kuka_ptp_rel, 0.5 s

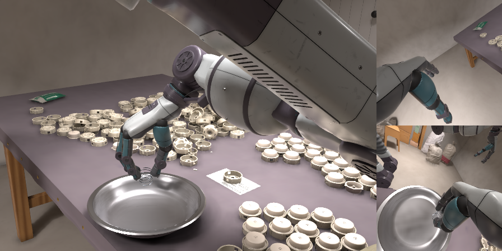R joints -21 40 37 122 84 -76 -65, 318 -473 791, 1 -1 -100, 51 86 0, 21, tips 22 36 152, 30 77 154, 6 79 154. L joints 64 8 -37 99 8 -97 38, 775 -37 947, 0 0 -100, -100 0 0, 119, tips 21 14 152, 30 -130 154, 6 -130 154. Torso joints 480. Camera -331 -60 1176, 73 -60 -34, -63 -78 2

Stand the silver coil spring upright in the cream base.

R: PTP_REL {A1 -1.54, A2 0.13, A3 9.80, A4 -10.52, A5 5.58, A6 -2.44, A7 -4.99}
R: GRIP(6.6)
R: SET_thumb({thumb_x 0.0, thumb_y 3.8, thumb_z -0.7})
R: SET_index({index_x 0.0, index_y -1.1, index_z 0.0})
R: SET_middle({middle_x -0.1, middle_y -1.1, middle_z 0.0})
